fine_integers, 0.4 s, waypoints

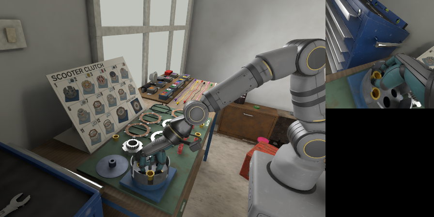R 467 284 880, -6 21 -98, 87 49 6, 7, tips 13 25 104, 13 52 105, 5 37 53. Base. Camera 303 620 1279, 35 -82 -45, -90 -42 7
46659,28375,88014,-14982,-25692,-2339,660,1297,2544,10373,1286,5232,10495,538,3695,5336,0,0,0

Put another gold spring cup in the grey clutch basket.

46661,28358,87974,-14985,-25690,-2334,746,1297,2444,10373,1283,5352,10504,532,3697,5328,0,5,-3
